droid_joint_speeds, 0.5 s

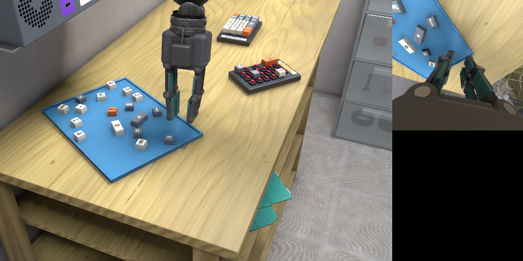R joints 140 34 12 100 -27 -46 -84, 742 -342 65, 0 26 -97, -100 -1 0, 25. Torso joints 546. Camera 555 317 539, 19 -77 -61, -97 -25 1

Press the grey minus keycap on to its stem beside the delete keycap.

[-0.12, -0.09, 0.13, -0.05, -0.02, -0.02, -0.11, 0.78, 0.000]
